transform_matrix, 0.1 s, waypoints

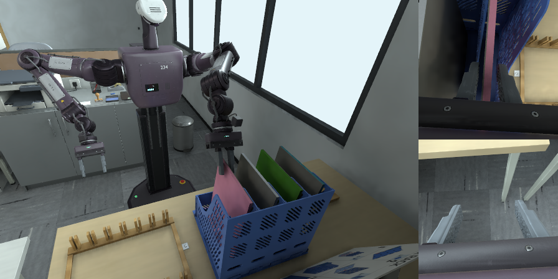R 326 -363 96, 64 -4 -77, -6 -100 0, 70. L 746 29 286, 55 -15 -82, -14 -99 9, 24. Base. Camera 1183 -281 728, -74 41 -53, 46 89 4
right matrix: 0.766 -0.056 0.641 0.326 -0.041 -0.998 -0.038 -0.363 0.642 0.003 -0.767 0.096; gripper: 0.070
left matrix: 0.822 -0.140 0.553 0.746 -0.065 -0.986 -0.154 0.029 0.566 0.091 -0.819 0.286; gripper: 0.024
base: 0.000 0.000 0.000

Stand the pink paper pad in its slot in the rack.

right matrix: 0.758 -0.053 0.650 0.326 -0.039 -0.999 -0.035 -0.363 0.651 0.001 -0.759 0.096
left matrix: 0.815 -0.142 0.562 0.724 -0.064 -0.986 -0.156 0.036 0.576 0.091 -0.812 0.316; gripper: 0.064
base: -0.001 0.000 0.000
